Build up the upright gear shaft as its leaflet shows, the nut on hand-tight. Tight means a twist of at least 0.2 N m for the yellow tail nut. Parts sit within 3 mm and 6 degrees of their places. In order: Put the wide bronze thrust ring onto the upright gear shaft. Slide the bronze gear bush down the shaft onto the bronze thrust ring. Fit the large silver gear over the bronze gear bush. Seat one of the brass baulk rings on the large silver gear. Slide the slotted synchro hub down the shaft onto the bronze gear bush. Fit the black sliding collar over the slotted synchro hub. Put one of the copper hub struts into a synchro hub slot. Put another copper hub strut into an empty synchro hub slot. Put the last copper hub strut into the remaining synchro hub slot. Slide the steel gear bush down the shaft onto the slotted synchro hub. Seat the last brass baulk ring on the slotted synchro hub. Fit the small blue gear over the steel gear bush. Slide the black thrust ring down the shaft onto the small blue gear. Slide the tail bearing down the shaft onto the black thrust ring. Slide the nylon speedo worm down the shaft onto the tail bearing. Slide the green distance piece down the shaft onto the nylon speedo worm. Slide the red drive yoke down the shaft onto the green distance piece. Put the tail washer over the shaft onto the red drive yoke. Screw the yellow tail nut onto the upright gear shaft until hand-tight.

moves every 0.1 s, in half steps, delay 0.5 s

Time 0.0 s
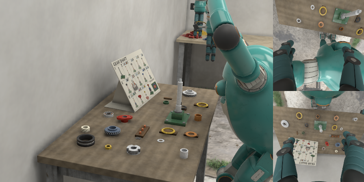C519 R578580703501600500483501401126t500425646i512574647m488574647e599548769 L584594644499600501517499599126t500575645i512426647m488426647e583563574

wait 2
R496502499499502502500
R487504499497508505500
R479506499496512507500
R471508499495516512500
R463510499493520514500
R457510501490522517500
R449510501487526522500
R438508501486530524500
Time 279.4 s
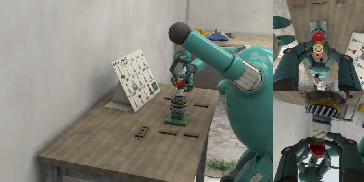C519 R563651702470511405594522473035t500474645i512529646m488523645e630631812 L561640702500600500409500542025t500521645i512479646m488479646e548570629

L499500498499612498500t500485494i500512496m500508497e487528500
L499502498501612498500
L499500498502612499500e491522497
L499500498500612500500
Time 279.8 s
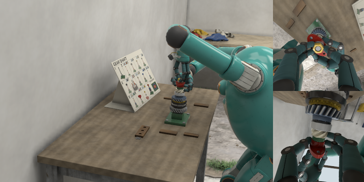C519 R563651702470511405594522473035t500474645i512529646m488523645e630631812 L561640702500600500463500593021t500520645i512482646m488482646e545575629

L499500498500610500500
L498500499499612498500e492522502
L498500501499612498500t500488496i500510497m500507499
L498500501501612498500t500486495i500511496m500507498
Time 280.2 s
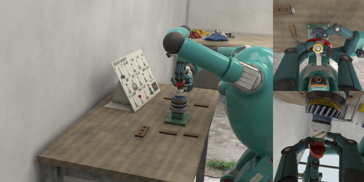C519 R563651702470511405594522473035t500474645i512529646m488523645e630631812 L562640702500600500545500589019t500519645i512482646m488483645e542582629

L498500501501612498500i500512496m500508497
L500502500500612500500t500485494m500508497e494520502
L500502500500612500500
L501502502499612498500t500487495i500510497m500506498
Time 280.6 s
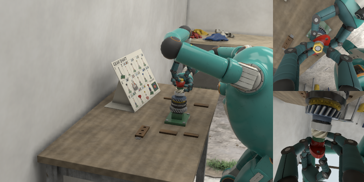C519 R563651702470511405594522473035t500474645i512529646m488523645e630631812 L562640701500600500597500525019t500519645i512482646m488483645e540586630

L501500502499612498500t500490497i500508498m500504499e496520507
L501502502499606498500t500492497i500507498
L501502502499570498500t500497499i500502499m500501499
L501502502499530498500t500501500i500499500m500499500
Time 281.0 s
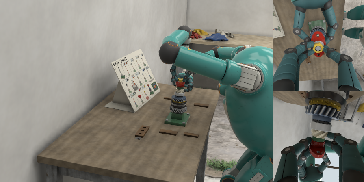C519 R563651702470511405594522473035t500474645i512529646m488523645e630631812 L561640701500600500583500445019t500519645i512482646m488483646e539592631

Lt500502500i500498500m500498500
L502502499500502500500t500503500i500497500m500496500
Lt500504500i500496500m500495500
Lt500507500i500493501m500492501
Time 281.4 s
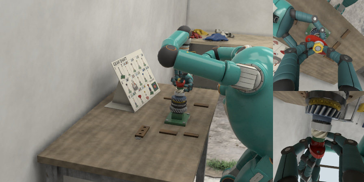C519 R563651702470511405594522473035t500474645i512529646m488523645e630631812 L561640701500600500515500401020t500519645i512482646m488483646e538596632

Lt500508500i500492501m500494501
Lt500507500i500492501
R500500500500498500500t500516495i500483496m500489497 Lt500503500i500492501
R498500501500488500500t500524491i500477493m500484494 Lt500499500i500493501m500498501
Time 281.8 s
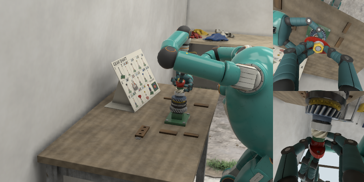C519 R563651702470511405594522473035t500474645i512529646m488523645e630631812 L561640701500600500502500400024t500521645i512480646m488481646e538597632

R499500502501482502500i500476493m500483494 Lm500497501
R498500501501486502500t500525490
Rt500525491i500476492m500483494 L501502502
R501500502 Li500498501
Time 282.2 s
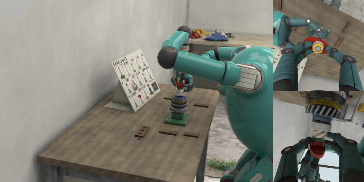C519 R563651702470511405594522473035t500474645i512529646m488523645e630631812 L561640701500600500502500400037t500529645i512475646m488475646e538597632

hold
Li500499501
R500500500501492502500
R498500501501486502500 Li500500501
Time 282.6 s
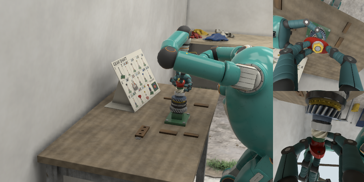C519 R563651702479510403596522482034t500475645i512528647m488522645e627630811 L561640701500600500502500400039t500528645i512471646m488474646e538597632

R498500501501488502500
R500500500 Li500501500
hold
Li500501500m500501500
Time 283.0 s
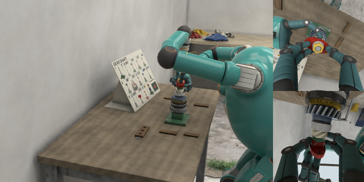C519 R563651702480510403596521482034t500475645i512528647m488522645e627630811 L561640701500600500502500400039t500528645i512470647m488473647e538597632

Rt500528489i500472490m500479492 L500502500498496501500i500502500
Rt500532485i500468488m500476490 L500502500498478501500
Rt500533485m500475490 L499502498500454500500i500502500
L499502498500428500500e503480491
L500502500498408501500i500501500
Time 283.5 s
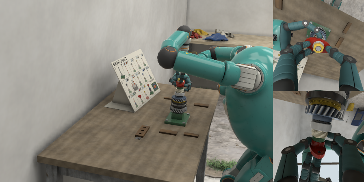C519 R563651702486510402597522488034t500475645i512529647m488522645e624631810 L561640701500600500502500400039t500528645i512471647m488473647e538597632

L500502500498398501500
L500502500501398502500
L500502500501400502500
L500500500498400501500i500498500
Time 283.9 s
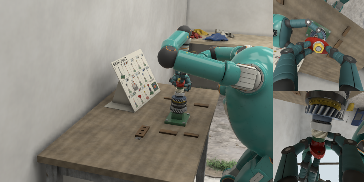C519 R563651702486510402597522488033t500475645i512528647m488522645e624631810 L561640701500600500518500402038t500528645i512473647m488473647e538596632

L500498500500400500500i500499500e507474496
L500500500501398502500
L500500500501398502500
L501498502500400500500
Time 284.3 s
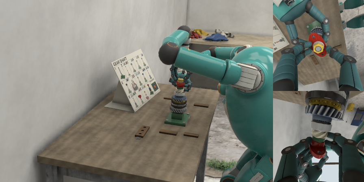C519 R563651702486510402597521488033t500475645i512528647m488522645e624630810 L562640702500600500579500439037t500528645i512475646m488473647e539592631

L501500502500400500500m500502499e508478498
L502500501500398500500
L502500501501398502500t500493498i500504499m500509497
L500500500501404502500t500480495i500512497m500520496e510476499
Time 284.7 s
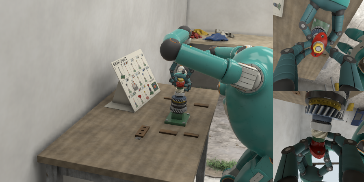C519 R563651702486510402597521488033t500475645i512528647m488522645e624631810 L561640701500600500599500510037t500528645i512473646m488473647e540587630

L501500502500436500500t500468488i500522493m500530492
Rt500536483m500479492 L496500501500472500500t500459481i500525490m500538487
L496500501500494500500i500521491
L496500501498508501500m500539487
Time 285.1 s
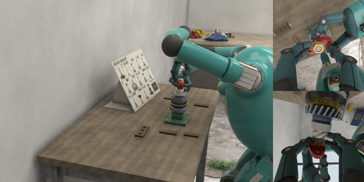C519 R563651702486510401597521489033t500474645i512528646m488521645e624630810 L561640702500600500565500576046t500532646i512473646m488463648e541583629

L496500501498532501500
L496500501500554500500t500462482
L494500502501566502500
L497500505500568500500t500471486i500520492m500535488e497508505
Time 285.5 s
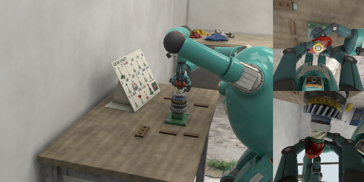C519 R563651701488510401597521490033t500473646i512526646m488519643e623631809 L562640702500600500524499597042t500531646i512481645m488462648e543580629

L499498502500568500500
L500498500502568499500i500521491m500531489
L500500500502568499500m500528490
L499500502501568498500t500472486m500525491
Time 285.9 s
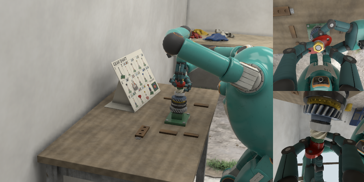C519 R563651701488511401597521491033t500473646i512526646m488519643e623630809 L562640701501600500545500589029t500521643i512482644m488467647e542582629

L499500502499566498500
L498500501499566498500t500474487i500523490
L498500501501568498500t500471485i500526489m500520492e497508497
L498500501501568498500
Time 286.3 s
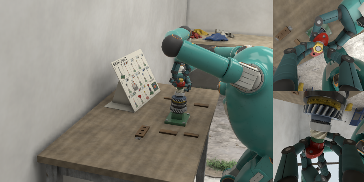C519 R563651701488511401597521490033t500473646i512526646m488519644e623630809 L562640701500600500583501555024t500519643i512483644m488474647e541584630

L498500501499568498500
L498500501499566498500i500526488
L498500501499544498500
L498500501499522498500
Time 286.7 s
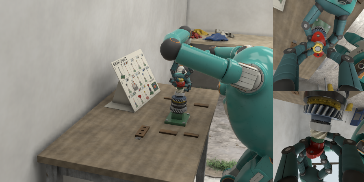C519 R563651701487511401597521490033t500473646i512526646m488520644e623630810 L562640701500600499600501507019t500518643i512482645m488482644e540588631

hold
hold
L498500501499534498500
L498500501499566498500
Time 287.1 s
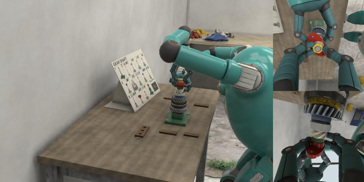C519 R563651701487511401597521489033t500473646i512526646m488520644e623630810 L562640701500600500591500458019t500518643i512482645m488482645e539590631

L498500501499576498500
L499500502499572498500e499508502
L499500502499548498500
hold
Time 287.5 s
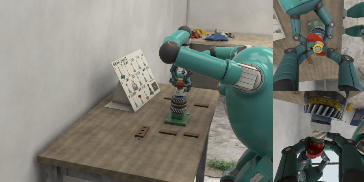C519 R563651701487511401597521489033t500473646i512526646m488520644e624630810 L562640701500600500586500449019t500518643i512482645m488482645e539591631

hold
hold
L498500501498490501500
L498500501498476501500
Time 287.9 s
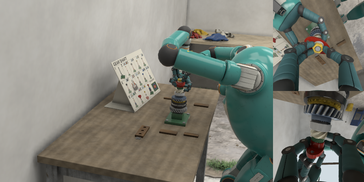C519 R563651701487511401597521489033t500474646i512526646m488520644e624630810 L562640701500600501551501414019t500518643i512482645m488482645e538594631

L496500501498452499500
L496500499498430499500
L495500497498420501500
L493500496498418501500
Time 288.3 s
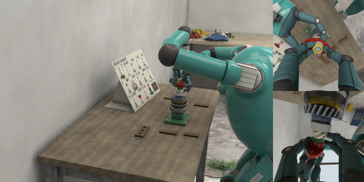C519 R563652701487511401597521489033t500474646i512526646m488520644e624630810 L562640701500600501545501411019t500519643i512482645m488482645e538594631

L492500494498416501500m500523491
L493500492496414501500e506476492
L495500489496414499500i500518491m500524490
R498498507501502502500 L497500489496416499500t500471484i500520490m500527489
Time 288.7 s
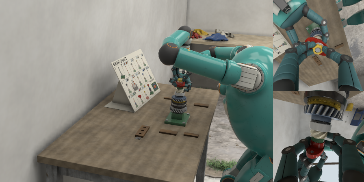C519 R563652701487510401597521489033t500473646i512526646m488520644e623630809 L562640702500600501571501430017t500517643i512485645m488481645e538593631

L498500488496416499500
L498500488496416499500
L500500485498416499500e505478490
L504500486498422499500t500477489i500515493m500521493e508480491
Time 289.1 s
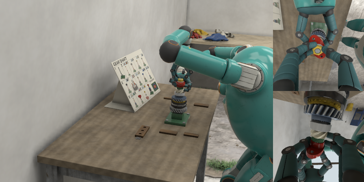C519 R563651701487510401597521489033t500474646i512526646m488520644e623630809 L562640703500600502598501482015t500516643i512488644m488480645e539589631

L506500486497448497500t500492497i500505498m500507498e504488493
L507500488t500501500i500499500m500499500
Lt500502500i500497500m500498500
L508502491498498499500t500502499i500497499m500496500
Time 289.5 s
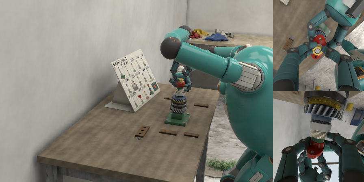C519 R563651701487510401597521489033t500474646i512526646m488520644e623630809 L561640703499600501591500542014t500516643i512489644m488480645e540586631

Lt500502499i500498499m500495500
Lt500505500i500491500
Lt500507502i500489502m500497501
Lt500507502i500488502
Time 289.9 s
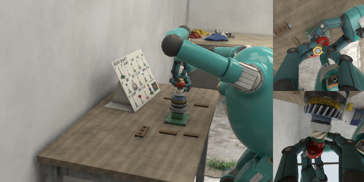C519 R563651701487510401597521490033t500474646i512527646m488520645e623630810 L560640703500600501570500571017t500518644i512487645m488480646e541583630

Rt500536482m500479493 Lt500503501i500495501
Li500499500
hold
hold
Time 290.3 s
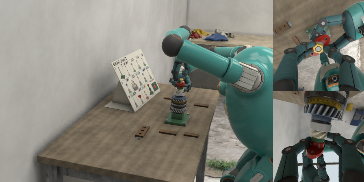C519 R563651701487511401597521489033t500474646i512527646m488520645e623630810 L561640702500600500570500572026t500522643i512482645m488475646e541583629

R502500506501512502500t500533484i500472490m500481493 Li500501500m500499500
R502500508501524502500t500531485i500474490m500482493
R504500507501528502500t500530487i500475491m500483494
R504500507499530502500t500529487m500484494
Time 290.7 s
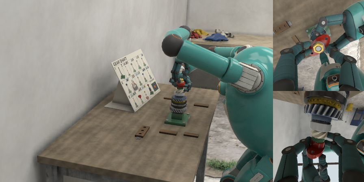C519 R563651701487511401597521489033t500474646i512527646m488521645e623630810 L561640702500600500569500572038t500528645i512472646m488474646e541583629

R504500507499530502500t500528488i500476493
R506500505501530502500m500485494
R506500505501530502500
R506500507499526502500t500527489i500477493m500485495
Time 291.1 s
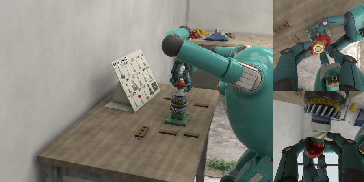C519 R563651701479511403596521481033t500474646i512527646m488521645e626630811 L561640702500600500569500572037t500528645i512473646m488474647e541583630

R504500507499518502500
Lm500501500
hold
Lt500497500i500503500m500503500
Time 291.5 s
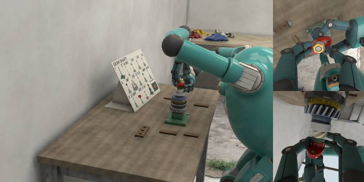C519 R563651701459511409590521462033t500474646i512527646m488521645e632632812 L561640701500600500569500572037t500528645i512473646m488473646e541583629

Rt500530486i500474491m500481492 L502500501500496500500t500495499i500504499m500504499
Rt500534483i500470489m500478491 L502500501500478500500
Rt500535482m500477490 L501500502500462500500t500502500i500499500m500498500
L501500502500470500500t500504501
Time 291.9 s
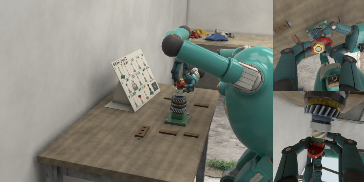C519 R563651701448511415585521451033t500474646i512527646m488521646e635635812 L561640702500600500569500572037t500528645i512473646m488473646e541583629

L501500502500488500500t500498501i500502501m500502501
L501500502500494500500t500490501i500511501m500511501
L501500502500494500500
L501500502500500500500t500487496i500511497m500510497
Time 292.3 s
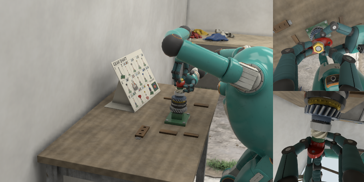C519 R563651701448511415585521451033t500474646i512527646m488521646e635635812 L561640701500600500564500577030t500524644i512476646m488477646e541583629

L501502502500512500500t500476488i500518492m500517492
L501502502500538500500t500467480i500525487m500524487
L500500500500562500500i500525488m500524488
L500500500500574500500t500466481i500527488m500526488e497510503
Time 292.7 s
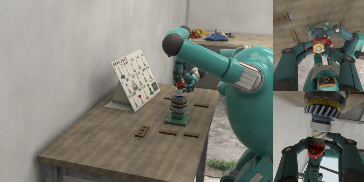C519 R563651701448511415585521451033t500474645i512527646m488521646e635635812 L561640701500600500552500585028t500523645i512477647m488478647e542582629

L500500500500576500500
L500500500500576500500
L500500500499574498500
L500500500499574498500
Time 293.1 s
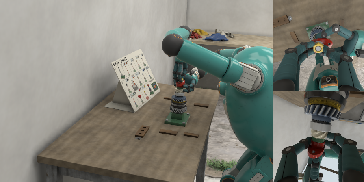C519 R563651701448511415585521451033t500474645i512527646m488521646e635635812 L562640702500600500562500579019t500518645i512482646m488483646e541583629

L500500500500576500500
L500500500500574500500e497512505
L501500502499576498500
L501500502499576498500
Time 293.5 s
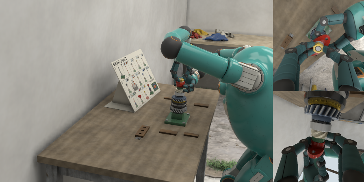C519 R563651701448511415585521451033t500474645i512527646m488521646e635635812 L562640701500600500594500533018t500518645i512482646m488483646e540586630

L501500502499576498500
L501500502498576499500e497512503
L501500502498572499500
L502500501499550498500
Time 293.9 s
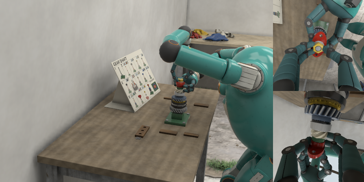C519 R563651701448511415585521451033t500475645i512527646m488521646e635635812 L561640701500600500598501478018t500518645i512482646m488483646e539590630

L502500501499526498500
Li500529487
hold
hold
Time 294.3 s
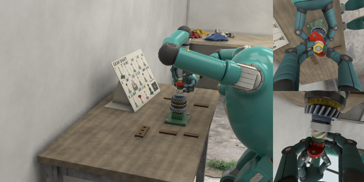C519 R563651701448511415585521451033t500475645i512527646m488521646e635635812 L561640701500600500571501429019t500518645i512482646m488483646e538593631

Rt500519493i500484496m500487495 Lt500482492i500515494m500514495
Rt500499500i500499500m500499500 Lt500499500i500501500m500501500
Rt500498500i500501500m500501500 Lt500502500i500498500m500499500
Rt500497500i500502500m500502500 Lt500503500i500497500m500498500
